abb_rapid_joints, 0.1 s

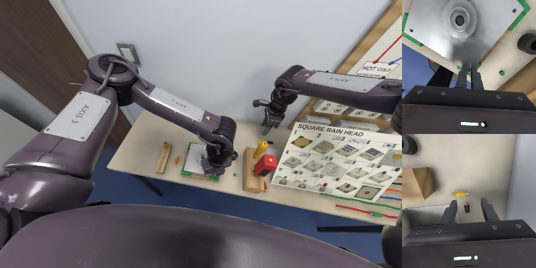R joints 103 27 -127 70 -64 21 -133, 593 -238 99, 0 0 -100, 100 -5 0, 50. L joints 96 8 -114 109 -66 -2 38, 344 -14 57, -1 -1 -100, 48 -88 0, 8. Torso joints 785. Base. Camera 129 10 636, 58 9 -81, 16 -99 0
T_ROB_R: MoveAbsJ [103.5,27.4,-127.1,70.0,-64.5,21.5,-133.4], vmax, fine, tool0;
T_ROB_R: g_MoveTo 50.0;
T_ROB_L: MoveAbsJ [95.7,8.4,-113.8,108.9,-65.7,-1.6,37.7], vmax, fine, tool0;
T_ROB_L: g_MoveTo 7.8;
Set_torso [784.8];
Set_base [0.0,0.0,0.0];

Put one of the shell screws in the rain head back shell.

T_ROB_L: MoveAbsJ [95.2,8.2,-114.1,108.6,-65.5,-2.0,37.5], vmax, fine, tool0;
T_ROB_L: g_MoveTo 0.2;
Set_base [0.0,-0.2,0.0];
